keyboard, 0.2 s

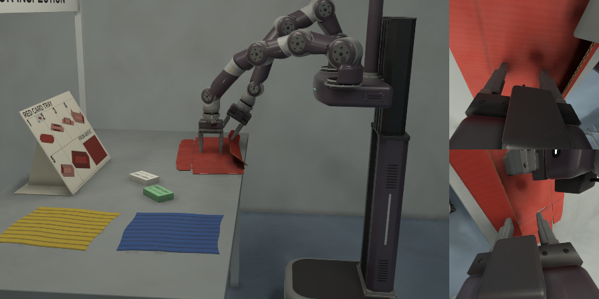R 16 519 2188, -52 86 2, -85 -52 6, 50. L -49 565 2095, 0 100 0, 100 0 -6, 70. Base. Camera 580, 0 26 97, 100 -1 0

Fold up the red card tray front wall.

R> d12 r18 x1
